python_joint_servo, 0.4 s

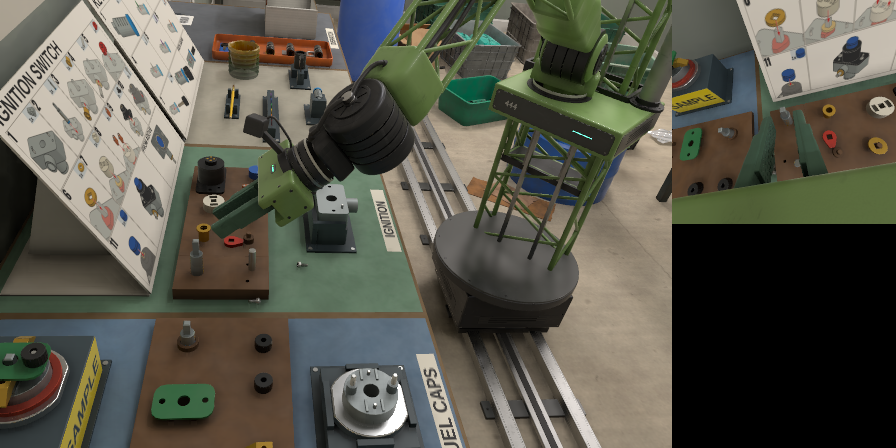R joints -8 57 66 -67 38 -84, 1209 26 100, 61 -49 -63, -63 -78 0, 24. Torso joints 592. Base. Camera 1558 520 559, -62 -51 -59, -69 71 11
arm.servo_j([-0.142, 0.987, 1.157, -1.166, 0.663, -1.470])
arm.gripper.move(0.024)
torso.move(0.592)
base.move(0.000, 0.000, 0.000)

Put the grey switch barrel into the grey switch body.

arm.servo_j([-0.141, 1.023, 1.119, -1.192, 0.685, -1.444])
